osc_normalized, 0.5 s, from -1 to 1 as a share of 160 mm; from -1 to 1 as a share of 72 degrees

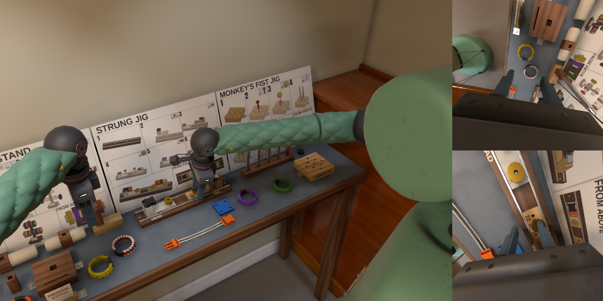R 787 -139 53, 18 8 -98, 93 -35 14, 39. L 761 212 203, 0 0 -100, 98 -18 0, 54. Camera 25 376 871, 62 -52 -58, -65 -76 -2

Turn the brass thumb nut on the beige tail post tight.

[0.082, 0.075, -0.001, 0.000, 0.000, -0.001, 0.30, 0.000, -0.004, -0.001, 0.000, 0.000, -0.001, 0.01]
